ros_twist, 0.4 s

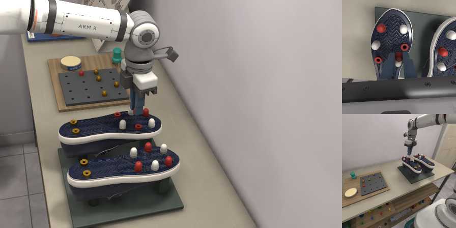R 551 27 974, 0 1 -100, 21 -98 -1, 14. Base. Camera 281 -868 1663, 30 74 -60, 95 -31 10

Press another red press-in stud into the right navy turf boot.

twist: {linear: {x: 0.006, y: -0.020, z: -0.015}, angular: {x: -0.02, y: 0.00, z: 0.00}}
gripper: {position: 0.000}
cmd_vel: {linear: {x: 0.000, y: 0.000}, angular: {z: 0.000}}
